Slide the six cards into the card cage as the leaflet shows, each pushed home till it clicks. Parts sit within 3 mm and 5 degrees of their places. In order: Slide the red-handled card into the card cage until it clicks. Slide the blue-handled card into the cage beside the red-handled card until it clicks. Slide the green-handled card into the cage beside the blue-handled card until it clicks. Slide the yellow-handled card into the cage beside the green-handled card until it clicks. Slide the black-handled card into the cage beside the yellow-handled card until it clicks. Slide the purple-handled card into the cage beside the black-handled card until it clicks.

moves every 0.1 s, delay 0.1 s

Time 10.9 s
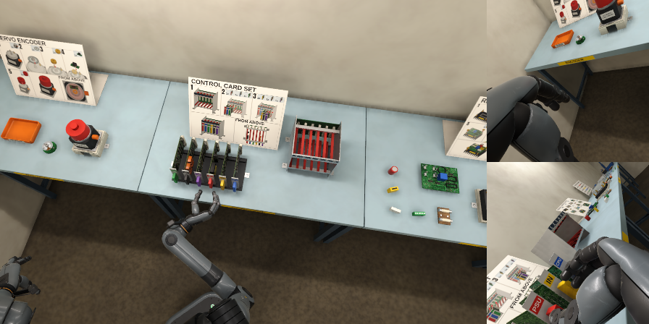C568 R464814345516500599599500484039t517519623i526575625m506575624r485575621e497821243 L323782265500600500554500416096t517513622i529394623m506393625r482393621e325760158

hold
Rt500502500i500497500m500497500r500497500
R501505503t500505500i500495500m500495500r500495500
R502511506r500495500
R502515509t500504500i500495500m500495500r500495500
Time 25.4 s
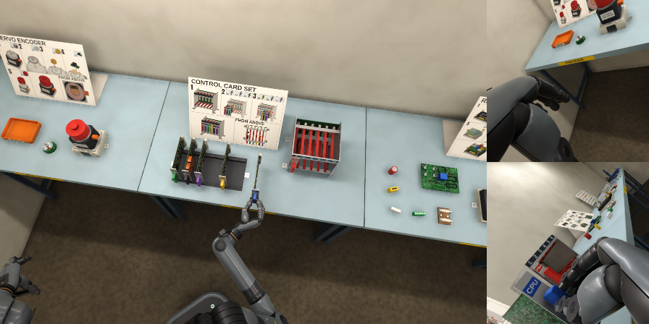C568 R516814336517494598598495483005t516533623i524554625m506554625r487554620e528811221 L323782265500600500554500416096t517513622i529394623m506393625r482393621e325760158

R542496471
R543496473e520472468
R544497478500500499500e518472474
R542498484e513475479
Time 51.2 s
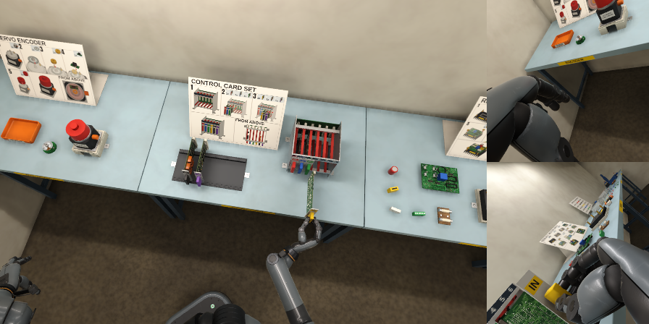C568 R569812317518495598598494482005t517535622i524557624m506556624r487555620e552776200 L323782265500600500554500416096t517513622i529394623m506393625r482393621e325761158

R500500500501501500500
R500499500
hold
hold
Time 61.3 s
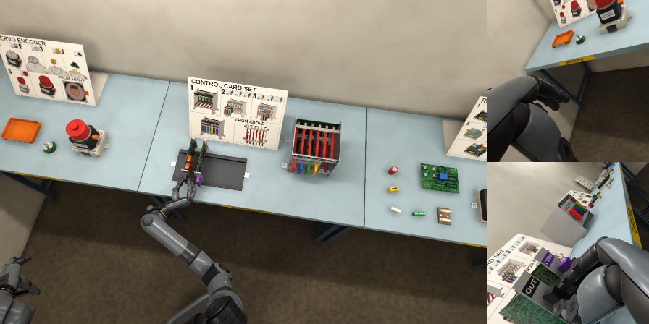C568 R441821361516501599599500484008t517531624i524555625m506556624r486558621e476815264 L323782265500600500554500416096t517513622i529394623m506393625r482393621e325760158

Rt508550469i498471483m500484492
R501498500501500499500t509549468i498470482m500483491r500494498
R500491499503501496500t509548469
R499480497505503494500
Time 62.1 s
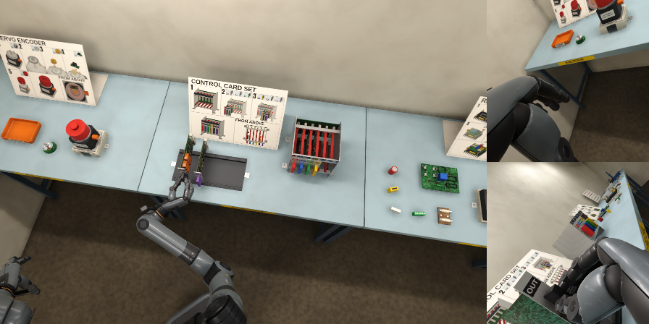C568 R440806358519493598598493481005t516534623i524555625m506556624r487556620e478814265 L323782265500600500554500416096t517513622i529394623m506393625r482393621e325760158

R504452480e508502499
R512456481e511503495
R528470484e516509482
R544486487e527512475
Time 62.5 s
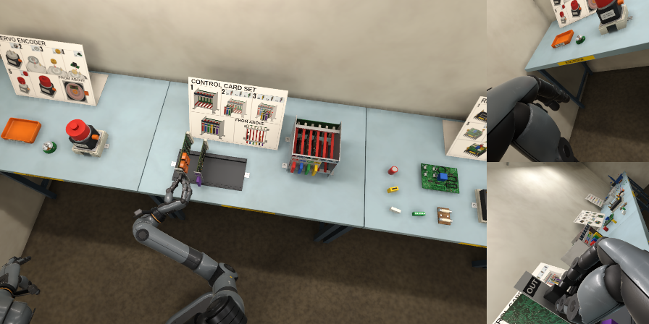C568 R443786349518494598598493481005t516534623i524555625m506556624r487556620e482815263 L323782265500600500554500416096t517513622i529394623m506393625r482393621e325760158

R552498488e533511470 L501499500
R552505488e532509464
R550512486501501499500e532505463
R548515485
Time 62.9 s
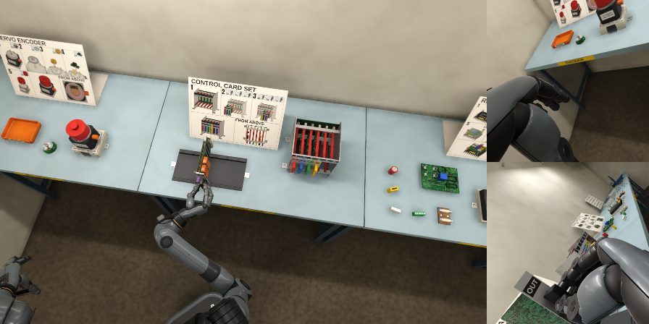C568 R466786344519493598598493481005t516534623i524555625m506556624r487556620e495820250 L323782265500600500554500416096t517513622i529394623m506393625r482393621e324760158

R547516485
R547517484
R548517484
R548516484e535487468
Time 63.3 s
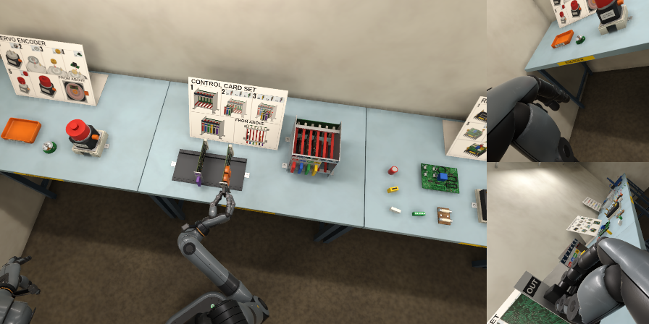C568 R486794337519493598598492481005t516534623i524555625m506556624r487556620e510819234 L323782265500600500554500416096t517513622i529394623m506393625r482393621e325760158

R547516484e533484469
R547517485e529482468
R548517485e525480468
R548517484e522479469
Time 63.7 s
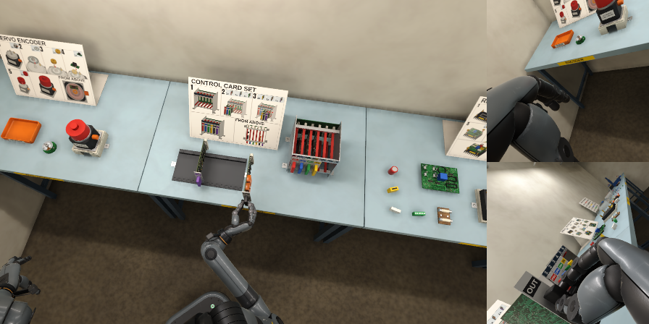C568 R507801330519493598598492481005t516534623i524555625m506556624r487556620e525812220 L323782265500600500554500416096t517513622i529394623m506393625r482393621e325760158

R548516484e520478471 L500500499
R548515485e518477474
R549513486e516477476
R550511487e514477479
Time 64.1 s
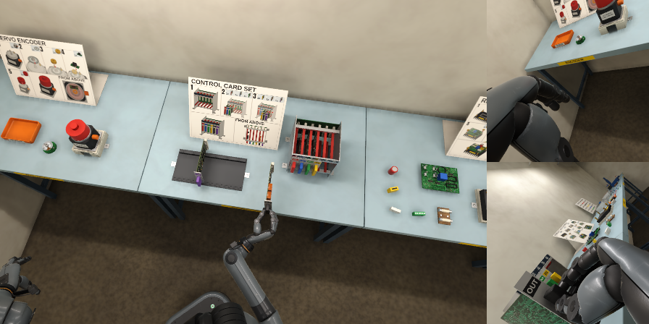C568 R528808324519493598598492481005t516534623i524555625m506556624r487556620e534802207 L323782265500600500554500416096t517513622i529394623m506393625r482393621e325760158

R551508488e512478482
R551506489e511479485
R550503491t510548470m500482491e510481489
R549501493e509482492
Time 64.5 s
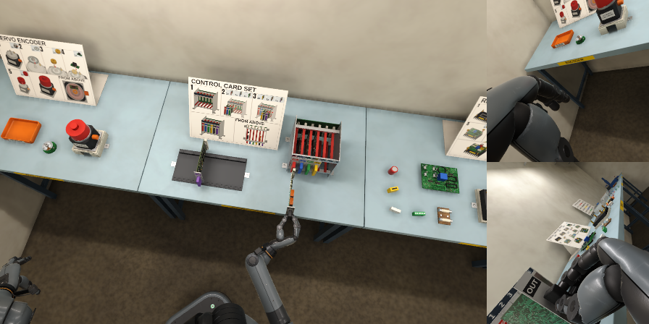C568 R550812319519493598598492481005t516534623i524555625m506556624r487556620e540792198 L323782265500600500554500416096t517513622i529394623m506393625r482393621e325760158

R545500494e508485494
R540500495e507487496
R532499496e505491498
R525499496e504493499
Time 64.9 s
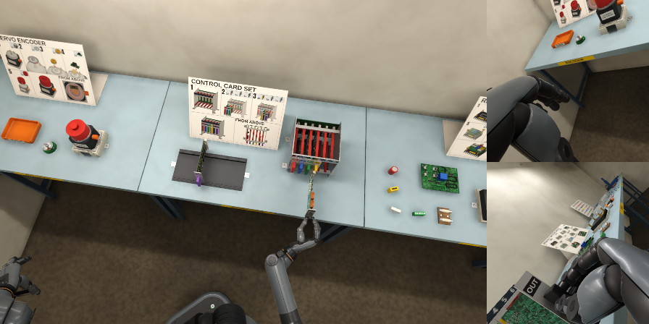C568 R569812317519493598598492481005t517534623i524555625m506555625r487556620e544785195 L323782265500600500554500416096t517513622i529394623m506393625r482393621e325760158

R517499497
R511499498
R506499499
hold
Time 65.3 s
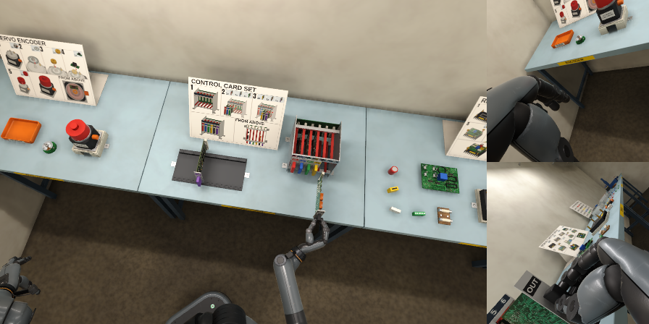C568 R576812316519493598598492481005t517534623i524555625m506555625r487556620e545783195 L323782265500600500554500416096t517513622i529394623m506393625r482393621e325760158

hold
hold
R499499500502500500500
R500499501
R501500506501500501500
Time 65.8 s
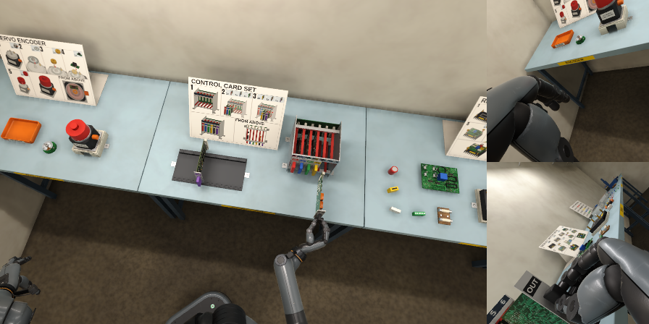C568 R576812316519492598598492481005t517534623i524555625m506555625r487556620e545783195 L323782265500600500554500416096t517513622i529394623m506393625r482393621e325760158

R502500512500500502500
R503500517500500503500
R503499519500500503500
R503499518500500502500
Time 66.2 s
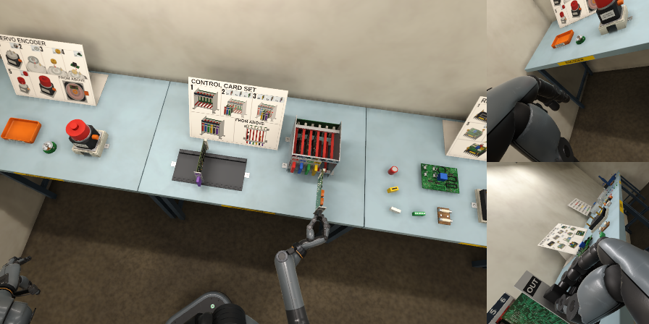C568 R577812321519493598598495481005t517534623i524555625m506555625r487556620e546785198 L323782265500600500554500416096t517513622i529394623m506393625r482393621e325760158

R502500515
R502499513
R502498511
R501499507
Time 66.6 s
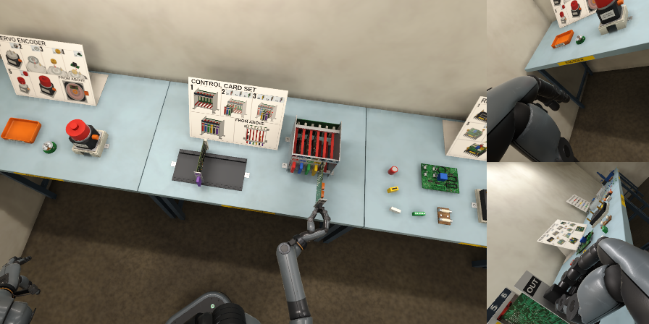C568 R578812328519494598598497481005t517534623i524555625m506555625r487556620e547787204 L323782265500600500554500416096t517513622i529394623m506393625r482393621e325760158

R500499502
hold
hold
hold
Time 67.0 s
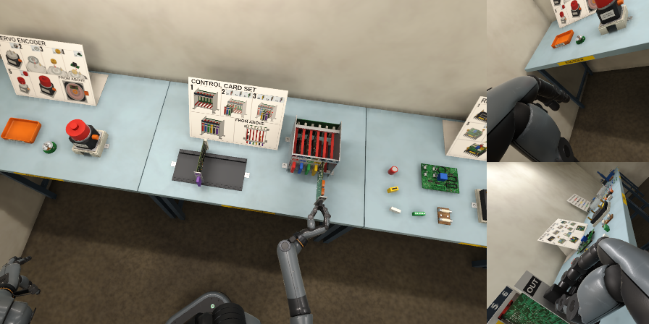C568 R578812330519494598598497481005t517534623i524555625m506555625r487555620e547788206 L323782265500600500554500416096t517513622i529394623m506393625r482393621e325760158

hold
Rt510548470i497469482m500482490
R499499499
hold
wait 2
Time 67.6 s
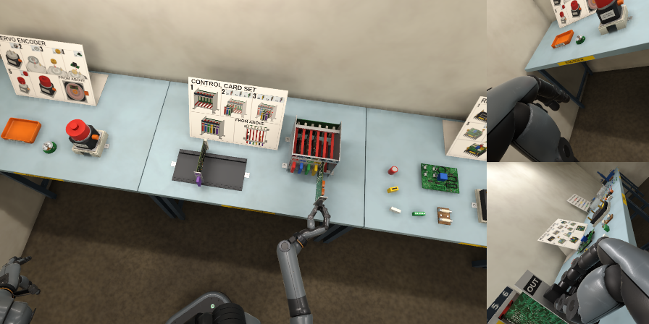C568 R578812329519494598598497481005t518534623i524556625m506555624r487555620e547788206 L323782265500600500554500416096t517513622i529394623m506393625r482393621e325760158

R502499509501500498500e503501510
R504500520501500497500
R505500532501500498500
R506500540
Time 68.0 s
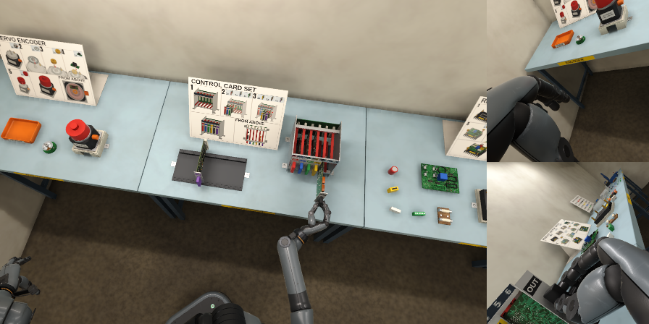C568 R580812335519493598598494481005t518534623i524556625m506555624r487555620e548788210 L323782265500600500554500416096t517513622i529394623m506393625r482393621e325760158

R507499544
R507499544
R506499541e499504540
R506499537500500500500
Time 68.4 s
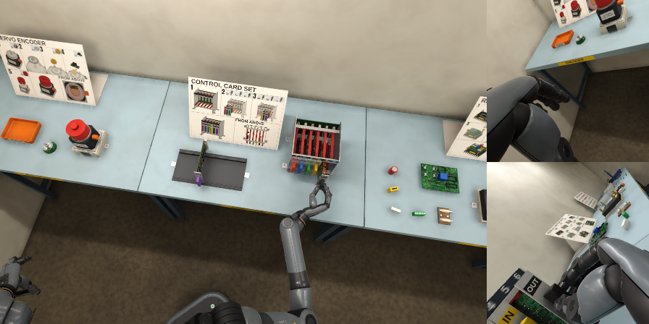C568 R583812354519493598598494481005t518534623i524556625m506555624r487555620e548793226 L323782265500600500554500416096t517513622i529394623m506393625r482393621e325760158

R504499528t509547470i497468480
R503499519
R502499514
R501499512
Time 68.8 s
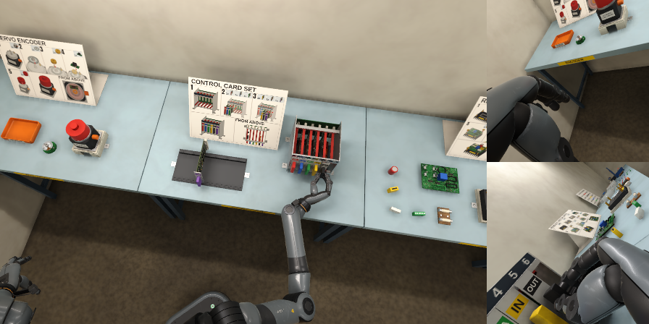C568 R585812365519493598598494480005t518534623i524555625m506555624r487555620e547794239 L323782265500600500554500416096t517513622i529394623m506393625r482393621e325760158

R501500513t508549469i498470483m500484492r500496498
R502500517
R503500517
hold
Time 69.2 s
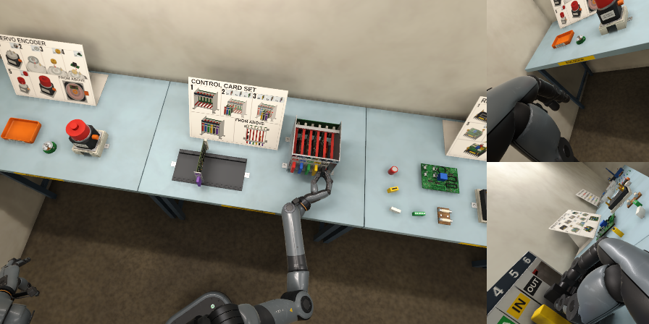C568 R585812366519493598598494480004t517534623i524555625m506555624r487554619e546795242 L323782264500600500554500416096t517513622i529394623m506393625r482393621e325760158

R503500516 L502500505
hold
R503500515t506540479i498477488m500488494r500497499
R502500508t501515495i499492497m500496498r500499500
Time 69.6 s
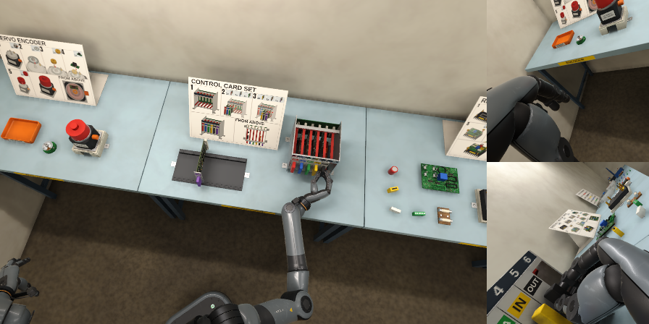C568 R585812366519493598598494480004t517534623i524555625m506555624r487554619e546795242 L323782264500600500554500416096t517513622i529394623m506393625r482393621e325760158

R501500501t500499500i500501500m500501500r500501500
R502500498500500500500t500499500i500501500r500501500 L501501504
R501500495t500498500i500501500m500501500r500502500
R499500488t500498500i500502500m500502500r500503500
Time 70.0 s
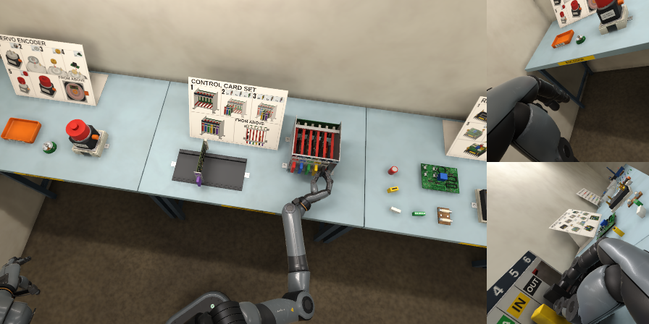C568 R585812366519493598598494481009t517532623i524557625m506556624r487556619e546794240 L323782265500600500554500416096t517513622i529394623m506393625r482393621e325760157

R497500478t500495500i501506500m500506500r499506500 L500500501
R490501466t500491500i501512499m500513500r499512501e505496469 L501500501
R481501462t500493500r499511501e503496465
R467502472t500496500i501507500m500507500e498502474
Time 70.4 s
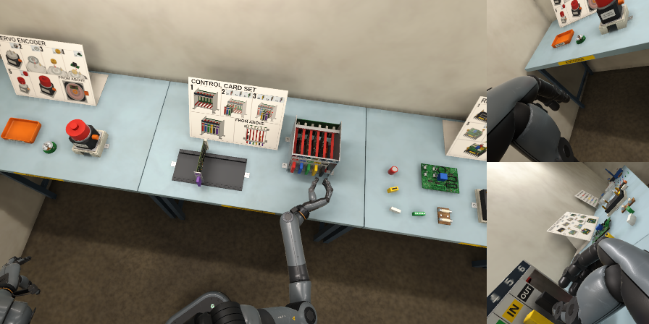C568 R582812355519494598598494481023t517525623i525566625m506565624r486565620e548793232 L323782265500600500555500416096t517513622i529394623m506393625r482393621e325760158

R455504486500500501500i500502500r500503501e493509487
R448505496499500501500t500501500e490512496
R447504499499499501500e488513501
R447504499500499501500e487514503
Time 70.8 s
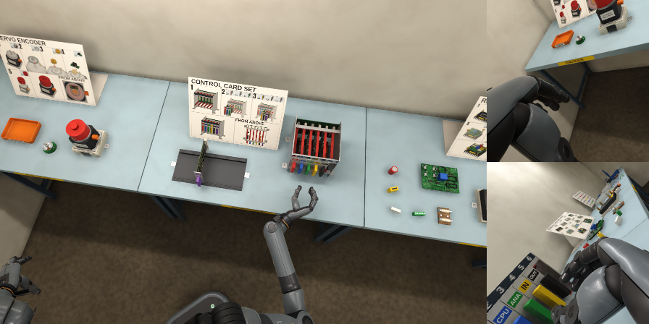C568 R562814349519495598598495481029t517524623i526570624m506570624r485570621e546796224 L323782265500600500554500416096t517513622i529394623m506393625r482393621e324761158

R448504498500499501500e486515505 L500499498
R447504498500499501500e485516507
R447504498499499501500e484516508 L499500499
R448504499499499501500e483515510
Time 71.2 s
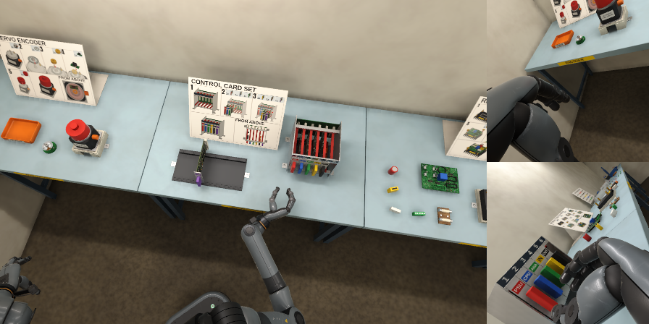C568 R540816348518496598598496482029t517524623i526570624m506570624r485570621e539802226 L323782265500600500554500416096t517513622i529394623m506393625r482393621e325760158

R449504498e481515511
R449504498500500501500e479515512
R449505498499500502500e477515512
R448504498e476515513
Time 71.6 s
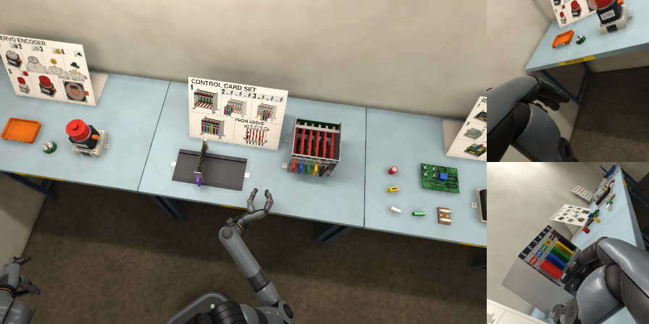C568 R517818347518497598598498482029t517524623i526570624m506570624r485570621e531809231 L323782265500600500554500416096t517513622i529394623m506393625r482393621e325760158

R448504498499499501500e475514513
R449504498e473513514
R449504499500499501500e471512514
R449503500500499501500e469511516
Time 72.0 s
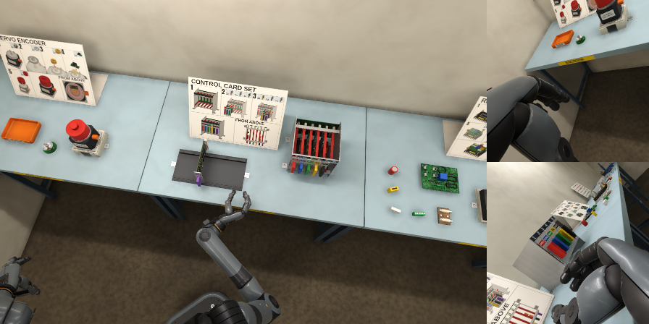C568 R494820346518499598598499482029t517524623i526570624m506570624r485570621e520815237 L323782265500600500554500416096t517513622i529394623m506393625r482393621e325760158

R448503501499499501500e468509517
R448502503e465507518
R449502504e463505519
R451501505e464502518
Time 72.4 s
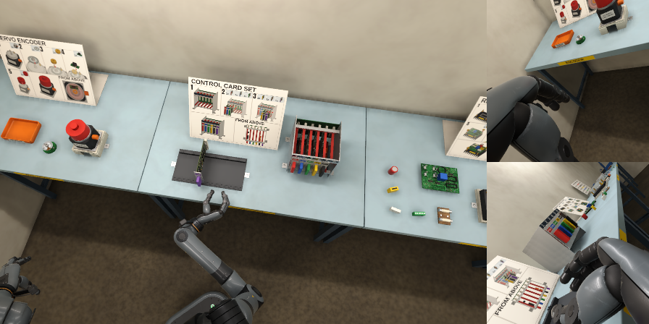C568 R472821347517500599599500483029t517524623i526570624m506570624r485570621e505820244 L323782265500600500554500416096t517513622i529394623m506393625r482393621e325760158

R455501506e465500517
R465500505e472499513
R476500503e481499509
R488500501
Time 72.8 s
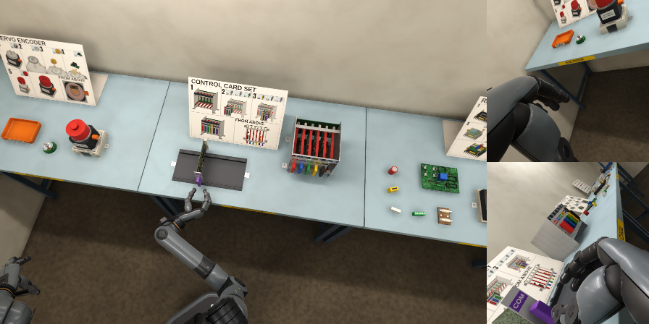C568 R454821350517500599599500483029t517524623i526570624m506570624r485570621e490820251 L323782265500600500554500416096t517513622i529394623m506393625r482393621e325760158

hold
hold
hold
hold
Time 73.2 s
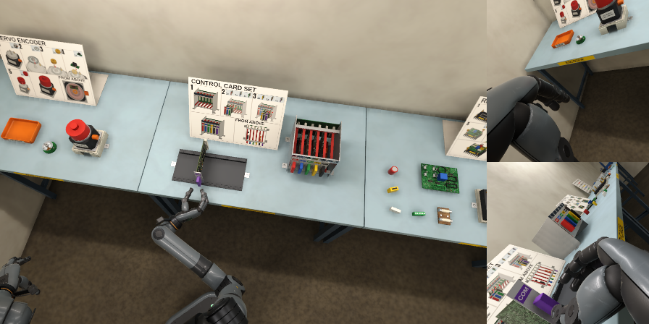C568 R452821350517500599599500483029t517524623i526570624m506570624r485570621e488820253 L323782265500600500554500416096t517513622i529394623m506393625r482393621e325760158

R501500501
hold
R501500501
hold
R500500500
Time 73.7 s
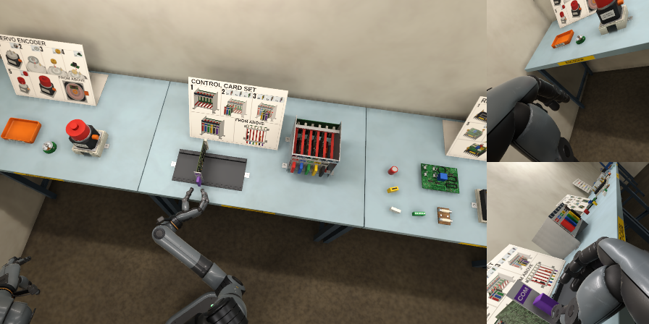C568 R453821350517500599599500483029t517524623i526570624m506570624r485570621e488820253 L323782265500600500554500416096t517513622i529394623m506393625r482393621e325760158

hold
R500500503t500504500i500496500m500495500r500494500
R501500509
R502500514i500496500m500495500r501494500
R502500516t500503500i500496500m500495500r501494500
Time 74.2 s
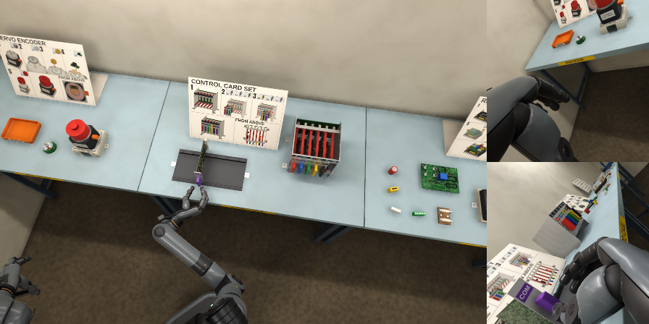C568 R453821353517500599599500483022t517527623i525566624m506565624r486565621e488819254 L323782265500600500554500416096t517513622i529394623m506393625r482393621e325760158

R502499515t499503500i500496500m500495500r501494500
R501499511i500496500m500495500r501494500
R501500507t500504500i500496500m500495500r501494500
R501500504t500504500i500496500m500495500r501494500
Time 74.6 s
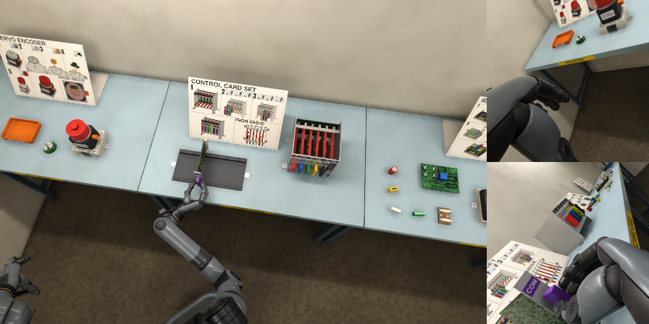C568 R454821358517500599599500483014t517530623i525562624m506560625r486558621e486818257 L323782265500600500554500416096t517513622i529394623m506393625r482393621e325760158

Rt500499500i500496500m500495500r500499499
Ri500496500m500497500r500500499
Ri500495500m500500499
Ri500495500
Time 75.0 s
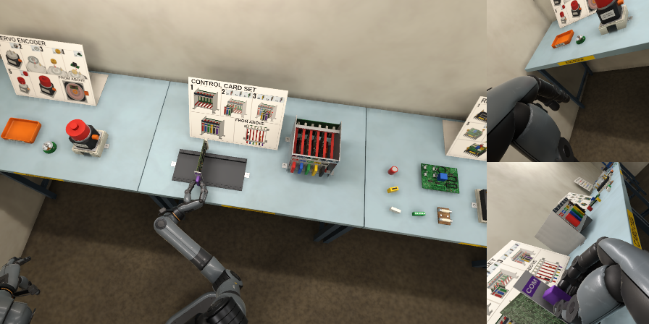C568 R454821359517500599599500483011t516529624i524557625m506556625r487556621e486818258 L323782265500600500554500416096t517513622i529394623m506393625r482393621e325760158

Ri500495500m500501500
Rt501511497i500496498m500497499r500499500
Rt504532488i499485493m500491497r500496499
Rt507547474i498476486m500486493r500494497
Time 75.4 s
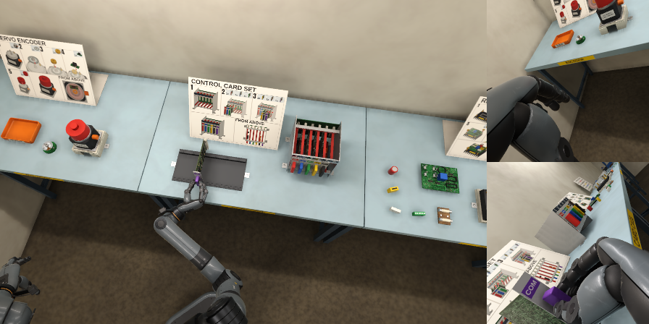C568 R454821359517500599599500483008t516530623i524554625m506556624r487556621e486818258 L323782265500600500554500416096t517513622i529394623m506393625r482393621e325760158

Rt508549470i498472483m500485492r501492497
R501495499501501499500i498470482m500484491
R502487498503502496500t509548470m500483491
R511483494504502495500
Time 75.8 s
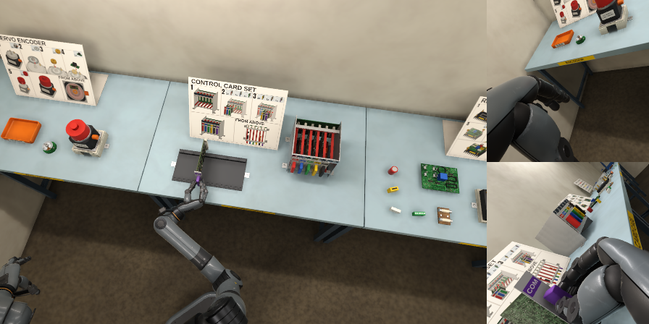C568 R454820359518499598598499482005t516533623i524555624m506555624r487555621e486818258 L323782265500600500554500416096t517513622i529394623m506393625r482393621e325760158

R527487487503502496500e527503490
R541492481502501498500e538503482
R547495479e541502475
R548497479e540500472 L502499500
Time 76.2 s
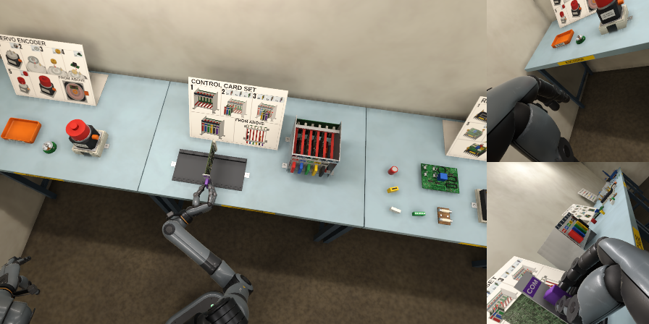C568 R467815353519495598598495480005t516533623i524555624m506555624r487555621e496819254 L323782265500600500554500416096t517513622i529394623m506393625r482393621e325760158

R547498479e539497472 L500500500
R546498478e538494471
R547498478e536491470
R547498478e535488470
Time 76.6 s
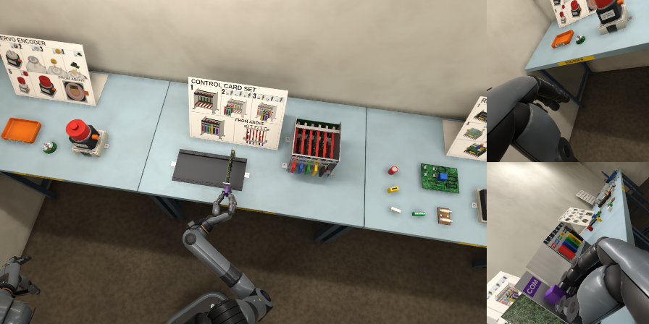C568 R487814343519495598598495481005t516533623i524555624m506555624r487555621e513818241 L323782265500600500554500416096t517513622i529394623m506393625r482393621e325760158

R547497478e533484469
R547498479e531482469
R547498479500501499500e529479469
R547498478e527477468
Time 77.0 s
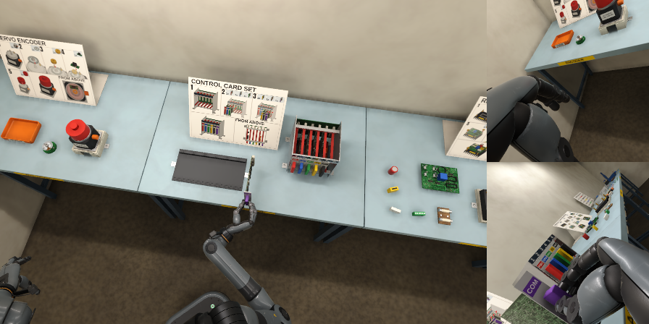C568 R508813334519495598598494481005t516533623i524555624m506555624r487554621e528811227 L323782265500600500554500416096t517513622i529394623m506393625r482393621e325760158

R547497478e524475468
R547498480e522473470
R548498481e519472472
R549499483e516472474
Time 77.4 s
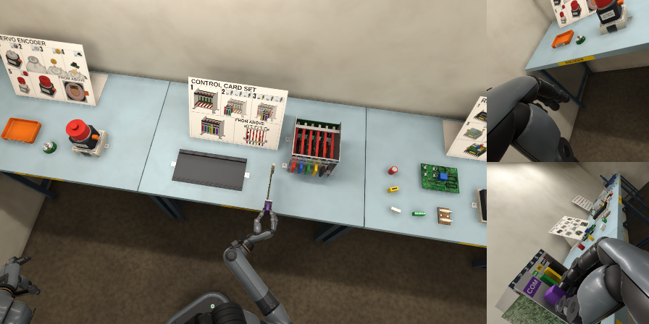C568 R528813325519495598598494481005t516533623i524555624m506555624r487554621e540800213 L323782265500600500554500416096t517513622i529394623m506393625r482393621e325760158

R549499486e513473477
R550498488e511474481
R551499489e510475483
R550499491e508479487
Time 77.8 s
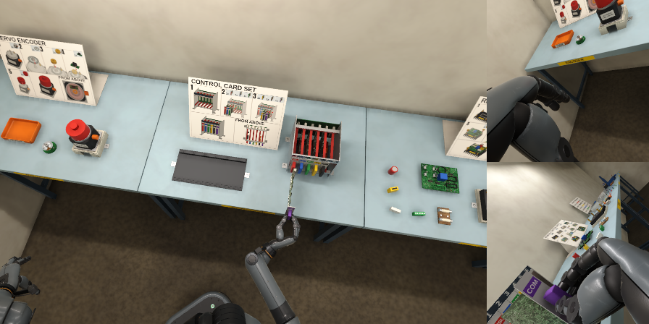C568 R550812319519495598598494481005t516533623i524555624m506555624r487554621e546787203 L323782265500600500554500416096t517513622i529394623m506393625r482393621e325760158

R549499493e507481491
R546499494
R542499495e498494490
R535499495e490506488
